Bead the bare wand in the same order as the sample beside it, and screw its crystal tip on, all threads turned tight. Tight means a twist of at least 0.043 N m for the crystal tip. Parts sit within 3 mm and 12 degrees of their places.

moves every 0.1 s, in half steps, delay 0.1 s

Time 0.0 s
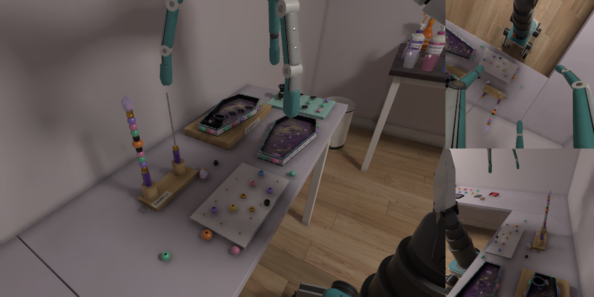C535 R503528329500600500444500417175t500404700i583548700m417548700e541472410

R501498497
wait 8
R501502497
R503516501500498500500t500506500i495497500m505497500
R504534507500496500500t500512500i490494500m510494500
R508558516500492500500t500512500i490494500m510494500
R509578523500488500500t500511500i491495500m509495500
R512594528500486500500t500511500i490495500m510495500
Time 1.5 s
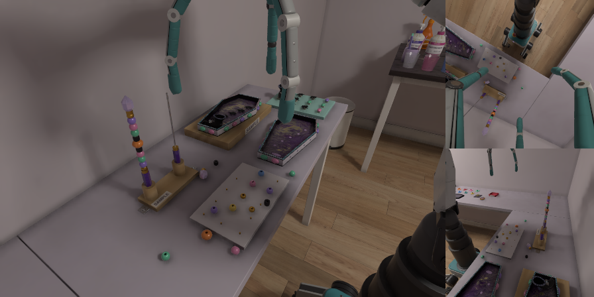C535 R503532330500600500445500416157t500415700i574542700m426542700e541474412

R513602530500484500500t500511500i490495500m510495500
R513604530500484500500t500511500i491495500m509495500
R513606530500484500500t500511500i491494500m509494500e504564541
R513604530500486500500t500511500i491494500m509494500
R513604530501486502500t500511500i490494500m510494500
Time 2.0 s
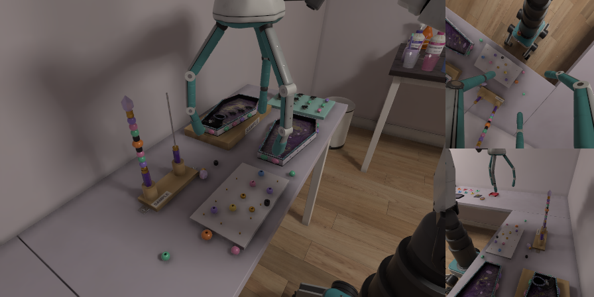C535 R505552336500600499454500411123t500433700i559534700m441534700e541487420

R513604530501486502500t500511500i490494500m510494500
R512606533500484500500t500511500i490494500m510494500
R512606533502484499500t500512500i490494500m510494500
R512606533502484499500t500512495i490494498m510494498
R513604530500484500500t500512484i490494488m510494488
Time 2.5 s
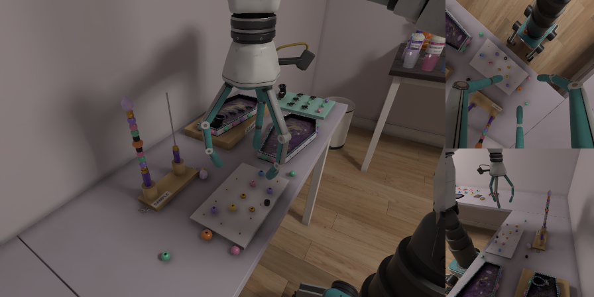C535 R507573343500600500463500407086t500452700i543525700m457525700e542500427

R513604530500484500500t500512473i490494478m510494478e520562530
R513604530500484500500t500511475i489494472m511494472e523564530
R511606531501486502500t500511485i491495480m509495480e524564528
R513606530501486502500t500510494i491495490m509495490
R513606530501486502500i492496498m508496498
